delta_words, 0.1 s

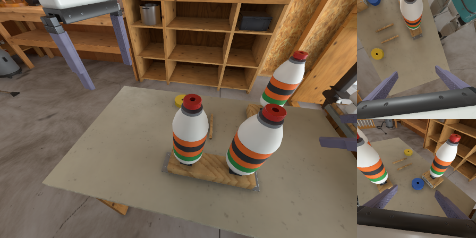R 417 283 232, -40 71 58, 82 0 57, 128. L -180 178 345, 0 100 0, -42 0 -91, 128. Base. Head 0 46. Camera 490, 0 72 69, 100 0 0

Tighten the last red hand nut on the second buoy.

done
